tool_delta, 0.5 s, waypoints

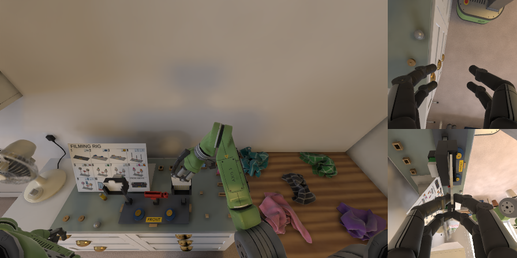R -64 540 299, -59 81 -6, 0 -8 -100, 0, tips 18 -7 146, 18 7 146, -18 4 146, -18 -6 145. L -548 747 81, 0 100 0, 16 0 -99, 59, tips 18 38 146, 18 -37 147, -18 -37 147, -18 37 147. Base. Camera 885, 0 70 72, 100 0 0

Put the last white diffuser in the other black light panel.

R518495529499500501500t501520489i498471482m500471480r500529481 L500500500500500500499t500500500i500500500m500500500r500500500 B500500500
